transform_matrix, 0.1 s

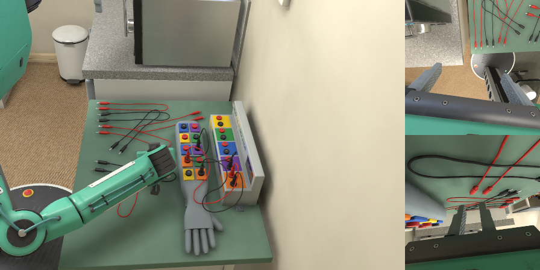R 549 17 60, -26 72 -64, -93 -36 -2, 25. L 321 329 411, 0 0 -100, 0 -100 0, 110. Camera 731 -821 931, -2 74 -67, 99 12 10
right matrix: 0.242 -0.934 -0.263 0.549 -0.594 -0.357 0.721 0.017 -0.767 -0.018 -0.641 0.060; gripper: 0.025
left matrix: 1.000 0.000 -0.002 0.321 0.000 -1.000 -0.002 0.329 -0.002 0.002 -1.000 0.411; gripper: 0.110

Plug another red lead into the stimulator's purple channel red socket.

right matrix: 0.236 -0.937 -0.258 0.541 -0.597 -0.349 0.722 0.030 -0.767 -0.016 -0.642 0.047
left matrix: 1.000 0.000 -0.002 0.320 0.000 -1.000 -0.002 0.329 -0.002 0.002 -1.000 0.411
